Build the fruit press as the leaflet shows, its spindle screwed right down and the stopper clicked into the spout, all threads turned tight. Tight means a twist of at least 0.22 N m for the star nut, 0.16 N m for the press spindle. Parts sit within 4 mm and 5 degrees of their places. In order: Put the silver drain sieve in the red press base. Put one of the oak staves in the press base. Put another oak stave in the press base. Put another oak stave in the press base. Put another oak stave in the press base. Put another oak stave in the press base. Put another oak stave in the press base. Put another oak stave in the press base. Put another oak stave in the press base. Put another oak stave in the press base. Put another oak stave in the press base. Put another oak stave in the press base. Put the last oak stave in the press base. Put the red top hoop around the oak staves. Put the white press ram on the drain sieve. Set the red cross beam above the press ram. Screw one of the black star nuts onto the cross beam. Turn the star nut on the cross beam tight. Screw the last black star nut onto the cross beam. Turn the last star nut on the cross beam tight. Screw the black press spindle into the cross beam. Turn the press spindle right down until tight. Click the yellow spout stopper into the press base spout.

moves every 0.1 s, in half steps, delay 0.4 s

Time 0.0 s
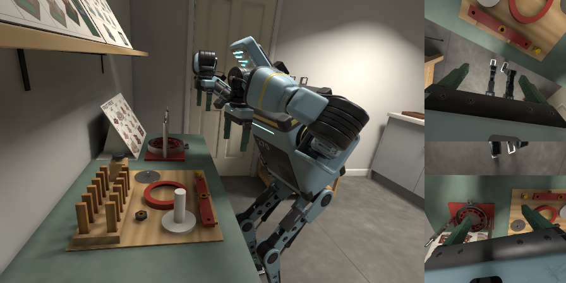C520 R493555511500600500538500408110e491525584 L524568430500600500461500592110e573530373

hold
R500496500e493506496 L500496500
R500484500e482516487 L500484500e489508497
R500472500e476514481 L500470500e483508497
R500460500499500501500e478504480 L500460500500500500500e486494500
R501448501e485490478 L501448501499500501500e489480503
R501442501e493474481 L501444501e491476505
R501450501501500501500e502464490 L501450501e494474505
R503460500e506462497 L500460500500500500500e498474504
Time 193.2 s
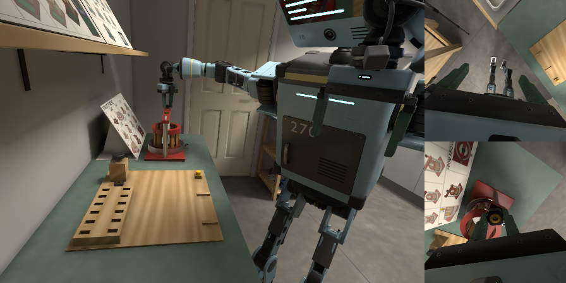C520 R442570571500600501574499567032e516514553 L565533345500600500431500572110e626510312

R499502499501616499500
R499502499500616500500e500500500
R499502499500616500500
R499502499500616500500
R499502499500590500500
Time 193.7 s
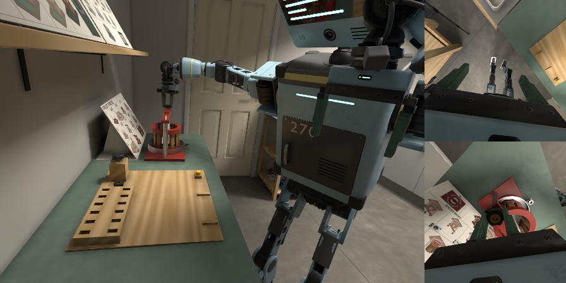C520 R442570571500600502594500466032e516514553 L565533345500600500431500572110e626511312

R499502499500542500500
hold
hold
R499502499500500500516
hold
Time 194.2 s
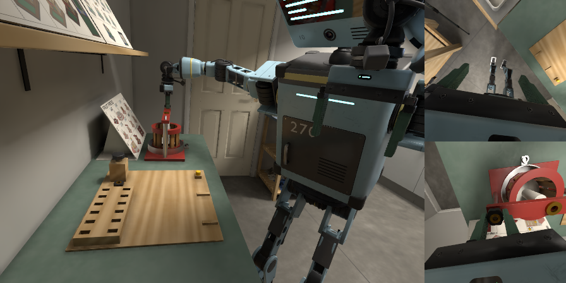C520 R442570571500600502526502403032e516512553 L565533345500600500431500572110e626511312

hold
hold
R501498501500492500500
R501498501500452500500e500508503
R500500500500408500500
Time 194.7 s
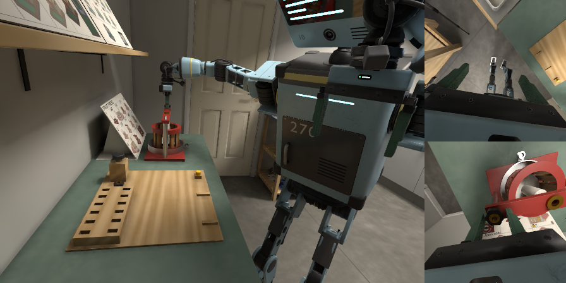C520 R441571571500600502515502401046e516512553 L564533345500600500431500572110e626511312

R499500499500388500500
R500500500500384500500
R500500500500384500500
R500500500500386500500e499508501
R500500500500386500500
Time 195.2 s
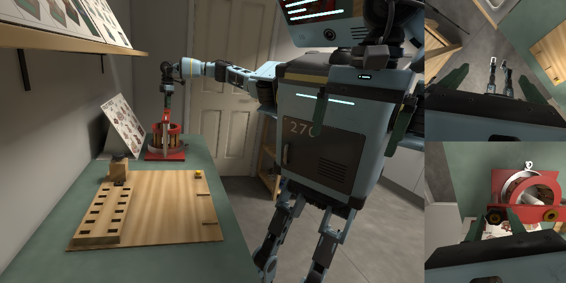C520 R441570571500600502549501413048e516513553 L564533345500600500431500572110e626510312

R500500500500384500500
R501500501500384500500
R500500500500384500500e499508501
R499500501500386500500
R499500501500386500500
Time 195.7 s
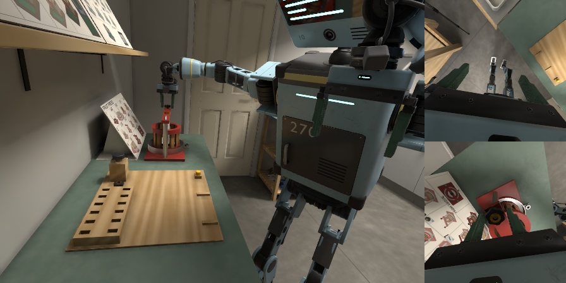C520 R441571571500600502600500503048e516514553 L564533345500600500431500572110e626511312

R500500500500384500500
R501500499500384500500e500506503
R500500500500384500500
R500500500500384500500
R500500500500386500500
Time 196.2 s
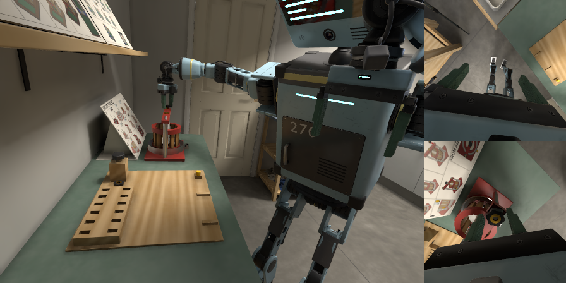C520 R441570571501600502544498590048e516515553 L564533345500600500431500572110e626511312

R500500500500386500500
R500500500500384500500e499508501
R500500500499384499500
R500500500499384499500
R500500500500386500500
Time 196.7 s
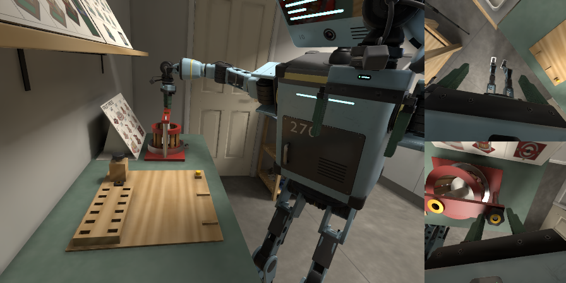C520 R441570571500600502440499580048e517515553 L564533345500600500431500572110e626510312

R500500500500386500500e501506501
R500500500500392500500
R499500501500432500500
hold
hold
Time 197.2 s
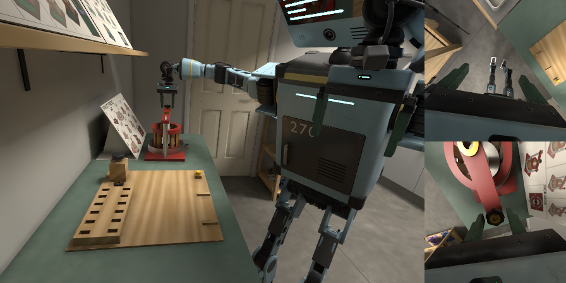C520 R441570571501600502400501494048e516516553 L564533345500600500431500572110e626511312

R501500499500500500500
hold
R500500500
hold
hold
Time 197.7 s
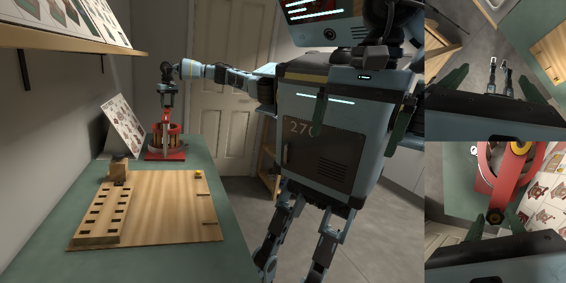C520 R441570571501600502422502437048e516517553 L564533345500600500431500572110e626510312

R500500500500500500460
R500500500500500500460
R500500500500500500460
R500500500500500500490
R500500500500524500490
R500500500500568500490
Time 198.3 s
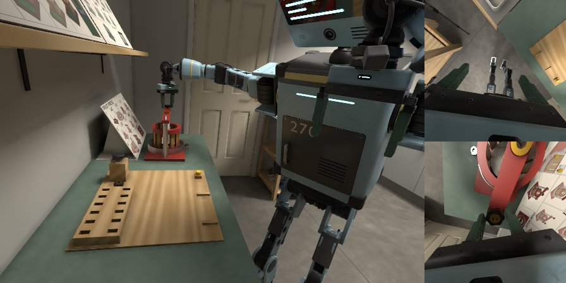C520 R442570571501600502422502437037e516517554 L564533345500600500431500572110e626510312

R500500500500600500500
R500500500500608500500e497504500
R500500500500610500500
R499500499500610500500
R500500500500610500500
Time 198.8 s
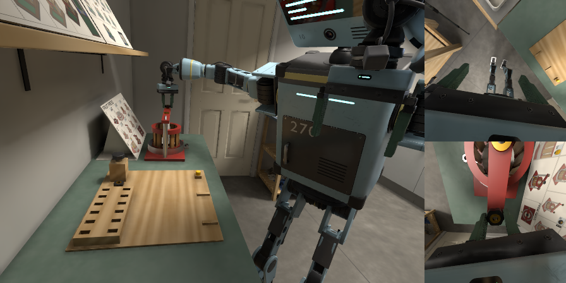C520 R442570571501600502410501457034e516516553 L564533345500600500431500572110e626510312

R500500500501610501500
R500500500501608501500e500502503
R500500500501608499500
R499500499501610499500
R500500500503610500500
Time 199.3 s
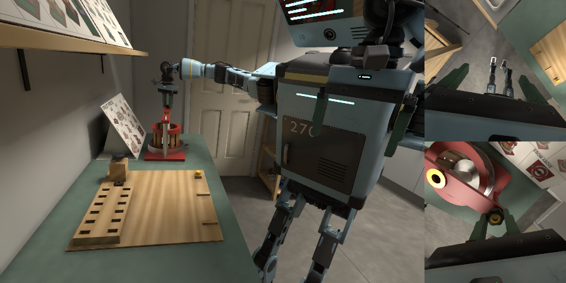C520 R442571571501600501417500555034e516516553 L564533345500600500431500572110e626510312

R500500500501610501500e503500503
R500500500503610500500
R500500500503608500500
R500500500501608499500
R500500500501610499500e499500499
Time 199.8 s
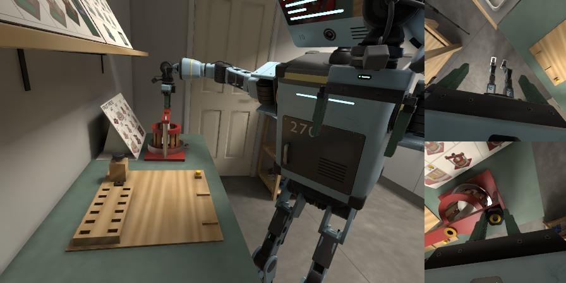C520 R442571571501600501505499600034e516515553 L564533345500600500431500572110e626510312

R500500500501610499500
R500500500501610499500
R500500500501610499500
R500500500501610499500e499502499
R500500500501610499500
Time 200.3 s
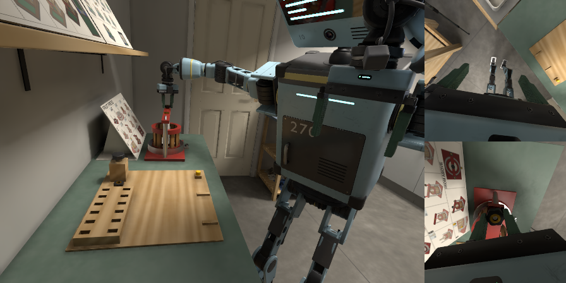C520 R442571571500600501588499547034e516515553 L564533345500600500431500572110e626510312

R500500500500586500500
R500500500500544500500
hold
hold
hold
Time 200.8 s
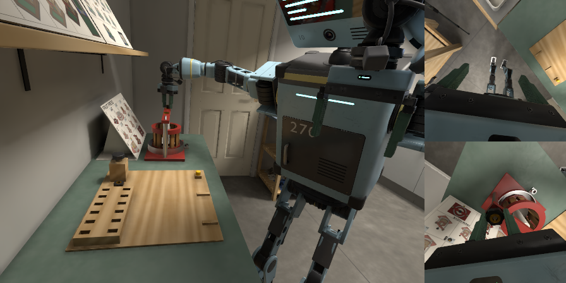C520 R441571571501600502582501442035e516514553 L564533345500600500431500572110e626511312

hold
hold
R501500501
hold
hold
R501500501500520500500
R501500501500536500500
R500500500500528500500
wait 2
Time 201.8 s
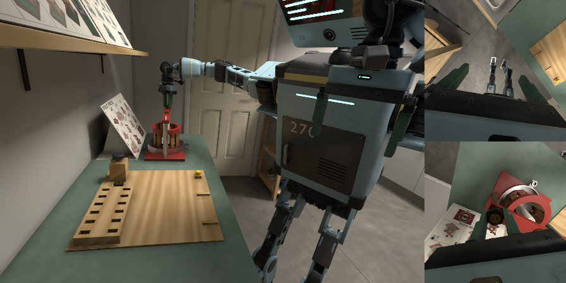C520 R441571571501600502575501434035e516513553 L564533345500600500431500572110e626511312

R499500501500520500500
R499500501500536500500
R499502501500526500500
R499502501500512500500
hold
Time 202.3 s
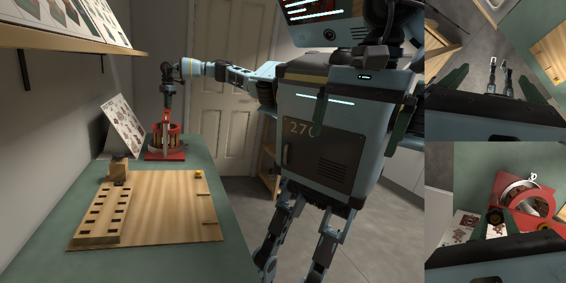C520 R442571571501600502562501422033e516513553 L564533345500600500431500572110e626511312

hold
R499502501500504500521
hold
R499500499500504500500
hold
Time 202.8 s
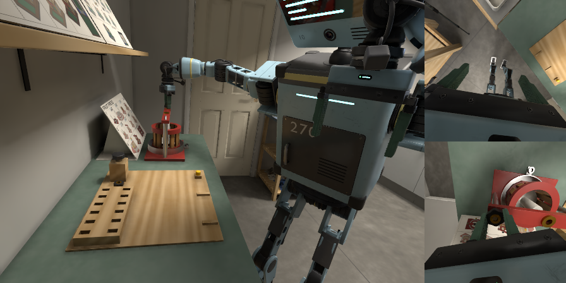C520 R442571571501600502549501413033e516513553 L565533345500600500431500572110e626511312

R500496500
R501482501
R503464497500498500500e506498503
R512460478500488500500
R522466454500474500500
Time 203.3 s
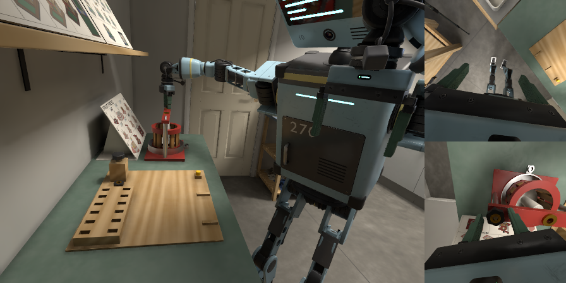C520 R441571571501600502548501412054e516513553 L564533345500600500431500572110e626511312

R537480426500460500500
R548492402500452500500
R555498390500444500500e550488521
R558500381497438500500e541498517
R556504378497434500500e525500509
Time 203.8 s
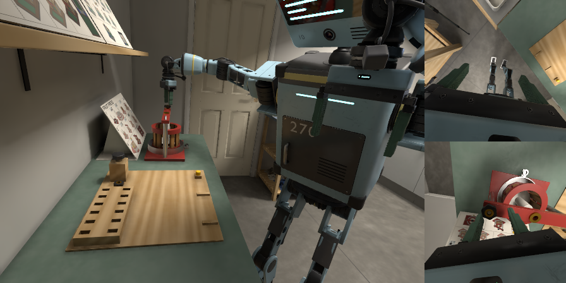C520 R443564568501600502553501415054e520510555 L564533345500600500431500572110e626510312

R550508375499434499500e508502503
R542514372499434499500e486508497
R532522371499436499500e465516489
R519530369499440499500e443524480
R508538371499444499500e423532468
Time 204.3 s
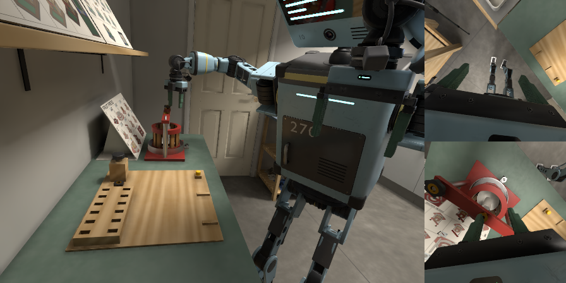C520 R457562540499600502588501452054e532507559 L564533345500600500431500572110e626511312

R494546374499448499500
R482552379499452499500
R469556383497458500500
R456558387499464501500
R444558394499468501500
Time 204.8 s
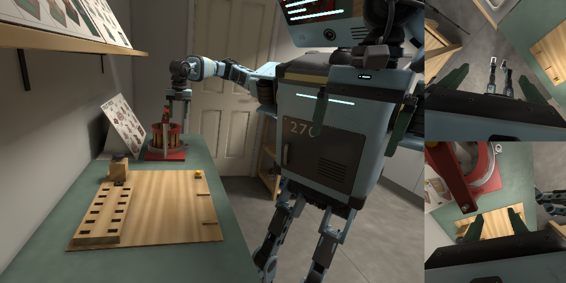C520 R465568505499600502600501509054e520512555 L564533345500600500431500572110e626510312

R431556400499474501500
R418556410499480501500
R409554418500484500500e448552395
R404550428499488501500e455542391
R403546435500492503500e465534390
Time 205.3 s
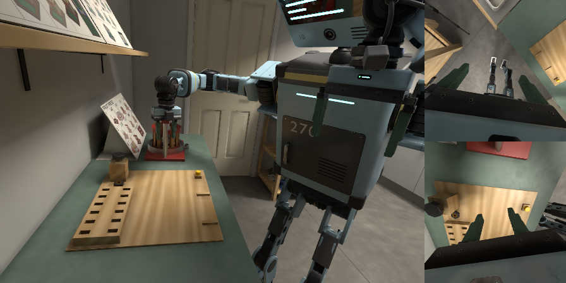C520 R456584470500600501586500551054e496527536 L564533345500600500431500572110e626510312

R410548445500496503500
R419550452
R439554464500500503500
R467554482
R486546497
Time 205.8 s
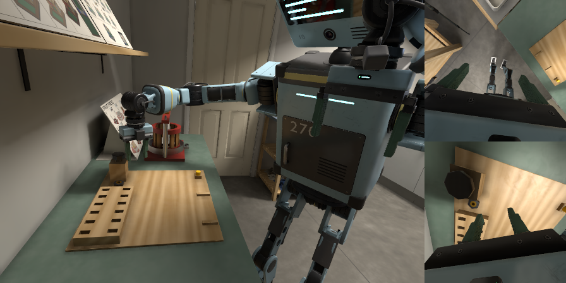C520 R432599448501600500578499563054e482541506 L564533345500600500431500572110e626510312

R494526505
hold
hold
hold
hold
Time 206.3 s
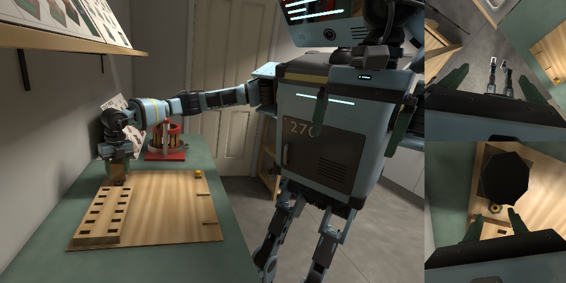C520 R419613440500600501577499564054e480547486 L564533345500600500431500572110e626510312

R500518500
R500538500
R501544501
R500536500
R500522500
R500508500
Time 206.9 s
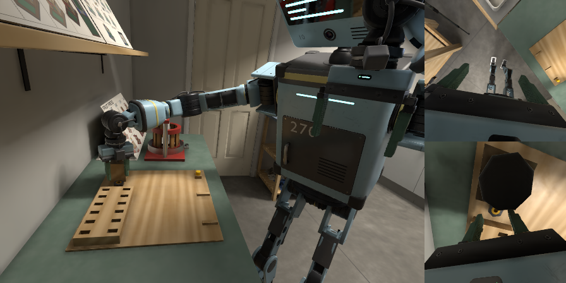C520 R419615441499600500577500564054e480548486 L564533345500600500431500572110e626510312

hold
hold
R500500500500500500460
R500500500500500500460
R500500500500500500460
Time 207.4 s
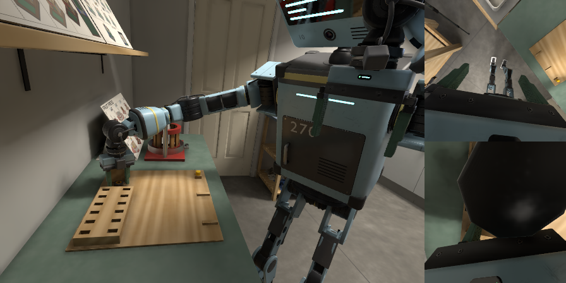C520 R419623441500600501577500564054e481551483 L564533345500600500431500572110e626510312

R500500500500500500490
R500486500500500500490
R500460500500500500490
R499426501
R501392501
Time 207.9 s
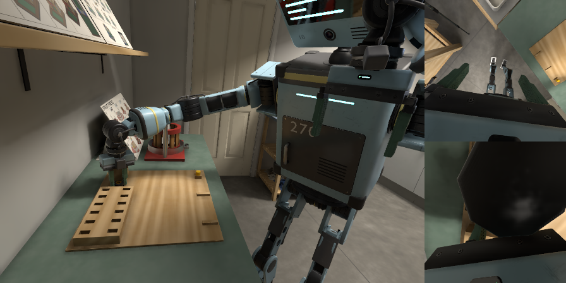C520 R419623441500600501577500564034e481551483 L564533345500600500431500572110e626510312

R508376512500480500500
R518380530500444500500
R530400552500418500500
R541422566500406500500
R546442575500404500500
